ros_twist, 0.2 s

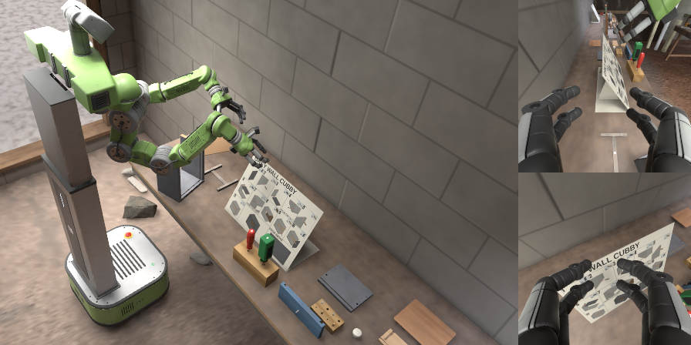R 454 -549 1154, 61 -35 -71, -49 -87 0, 35, tips 18 -26 146, 18 26 146, -18 26 147, -18 -25 147. L 528 -286 1136, -4 -89 -46, -100 6 -1, 71, tips 18 44 146, 18 -43 146, -18 -43 146, -18 43 146. Base. Camera -540 -1512 2340, 53 52 -67, 75 -66 8

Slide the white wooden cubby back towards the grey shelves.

right_twist: {linear: {x: -0.002, y: -0.003, z: 0.000}, angular: {x: 0.00, y: 0.00, z: 0.00}}
right_gripper: {position: 0.035}
right_thumb: {thumb_x: 0.000, thumb_y: 0.000, thumb_z: 0.000}
right_index: {index_x: 0.000, index_y: 0.000, index_z: 0.000}
right_middle: {middle_x: 0.000, middle_y: 0.000, middle_z: 0.000}
right_ring: {ring_x: 0.000, ring_y: 0.000, ring_z: 0.000}
left_twist: {linear: {x: -0.002, y: -0.002, z: 0.001}, angular: {x: 0.00, y: 0.00, z: 0.00}}
left_gripper: {position: 0.071}
left_thumb: {thumb_x: 0.000, thumb_y: 0.000, thumb_z: 0.000}
left_index: {index_x: 0.000, index_y: 0.000, index_z: 0.000}
left_middle: {middle_x: 0.000, middle_y: 0.000, middle_z: 0.000}
left_ring: {ring_x: 0.000, ring_y: 0.000, ring_z: 0.000}
cmd_vel: {linear: {x: 0.006, y: 0.012}, angular: {z: 0.00}}
